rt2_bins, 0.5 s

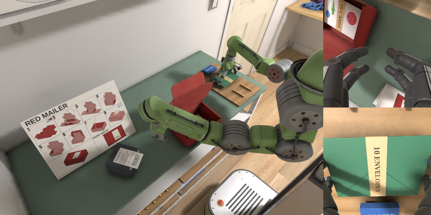R 579 -276 834, 0 0 -100, -1 100 0, 126, tips 18 -86 138, 18 88 138, -18 88 138, -18 -87 138. L 454 355 933, 10 -35 -93, -29 89 -36, 29, tips 18 22 147, 18 -23 147, -18 -22 146, -18 23 147. Base. Camera 31 736 1703, 52 -44 -73, -65 -76 0

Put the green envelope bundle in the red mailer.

0 82 171 158 128 128 121 0 128 128 128 128 128 128 128 128 128 128 128 128 128 128 128 128 128 128 196 128 128 128 128 128 128 128 128 128 128 128 128 128 128 128
